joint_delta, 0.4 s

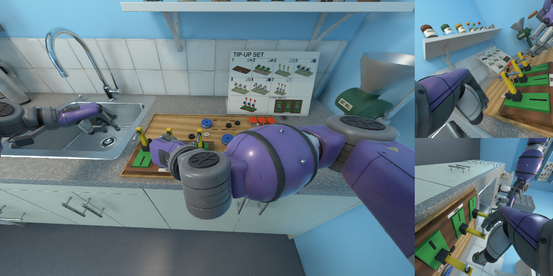R joints 101 18 -91 135 12 -83 4, 429 95 137, 89 -8 -45, 5 100 -9, 63, tips 15 8 124, 24 86 125, 7 86 125, -10 40 66. L joints 47 75 -21 91 132 -49 -60, 520 334 114, 28 -41 -87, -62 61 -49, 0, tips 21 -44 80, 17 -48 125, 6 -43 74, -10 -40 66. Torso joints 445. Base. Head 2 44. Camera 162 3 423, 72 3 -69, 4 -100 0

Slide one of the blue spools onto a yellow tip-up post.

R564604628328900656355501t500501500i500500500m500501500r500500500 L501500499500499500501500t500500500i500500500m500500500r500500500 B500500500
